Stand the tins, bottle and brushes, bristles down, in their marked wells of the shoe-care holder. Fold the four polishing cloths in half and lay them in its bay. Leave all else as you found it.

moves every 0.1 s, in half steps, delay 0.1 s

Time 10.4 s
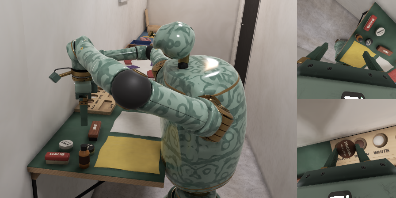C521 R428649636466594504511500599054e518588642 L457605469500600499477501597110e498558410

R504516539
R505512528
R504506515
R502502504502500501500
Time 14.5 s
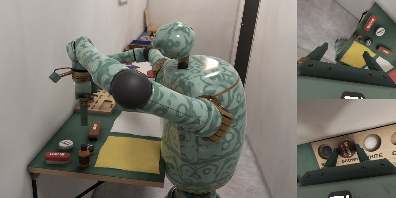C521 R429659645476597502510500599054e513590642 L457605469500600499477501597110e498558410

R502508501
R502510501
R501510498
R501510498
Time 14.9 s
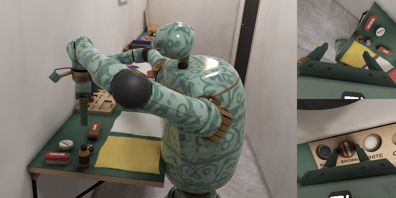C521 R429661645476597503510500599054e512591642 L457605469500600499477501597110e498558410

R500498500
hold
R500498500
hold
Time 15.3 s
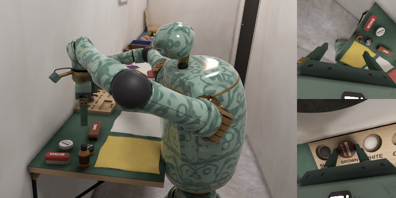C521 R429661645477597503510500599054e512591642 L457605469500600499477501597110e498558410

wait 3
R503500500
R503502500
R503506500
R503510500498502499500
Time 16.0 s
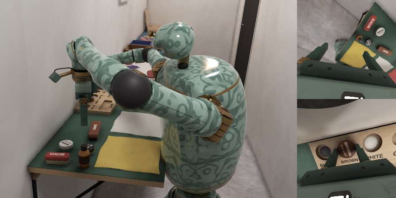C521 R429661645476597503510500599054e513590642 L457605469500600499477501597110e498558410

R500498500500500500500
R500498500498500499500
hold
hold
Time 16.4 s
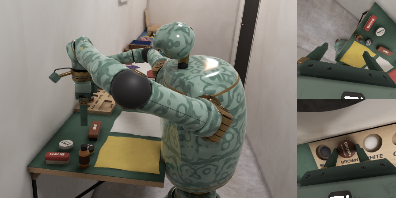C521 R429661645477597502511500599054e512591642 L457605469500600499477501597110e498558410

hold
hold
R503500500500500500521
hold
hold
